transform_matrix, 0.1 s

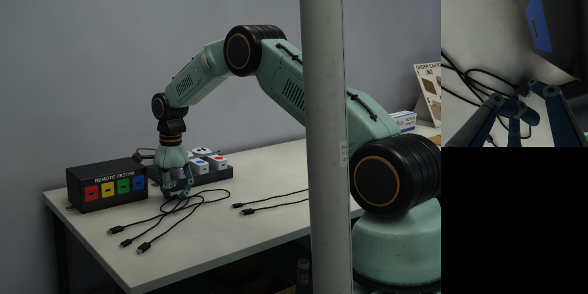R 610 56 16, 0 0 -100, 60 -80 0, 31, tips 0 28 102, 15 9 146, -21 12 147. Base. Camera -467 661 525, 78 -56 -29, -58 -82 1
matrix: 0.803 0.596 0.001 0.610 0.596 -0.803 0.002 0.056 0.002 -0.001 -1.000 0.016; gripper: 0.031; thumb: 0.000 0.028 0.102; index: 0.015 0.009 0.146; middle: -0.021 0.012 0.147
base: 0.000 0.000 0.000

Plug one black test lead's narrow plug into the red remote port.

thumb: 0.000 0.028 0.103
